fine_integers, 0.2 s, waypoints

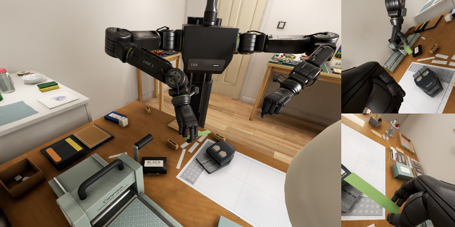R 557 -122 152, -1 -1 -100, 92 38 -1, 19, tips 13 23 104, 20 54 105, 6 54 105, -8 34 54, -18 33 49. L 481 169 202, 9 -16 -98, -49 85 -19, 0, tips 18 -37 67, 15 -40 105, 5 -37 63, -9 -34 55, -19 -32 50. Base. Camera 999 -198 520, -85 2 -53, 0 100 4
55661,-12212,15186,-17483,-26093,183,1878,1262,2267,10441,2026,5371,10484,567,5440,10544,-827,3368,5420,-1775,3272,4898,48078,16909,20217,-7866,29792,-2801,0,1803,-3717,6744,1477,-4017,10465,516,-3674,6268,-865,-3405,5549,-1878,-3245,5006,0,0,0

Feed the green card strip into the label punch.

57272,-9594,15315,-16572,-26704,70,1482,1264,2512,10456,2018,5297,10464,559,5259,10491,-858,3398,5486,-1749,3272,4890,48073,16927,20226,-7862,29791,-2823,0,1800,-3726,6751,1478,-4004,10475,492,-3665,6305,-864,-3406,5542,-1911,-3250,5062,10,12,0
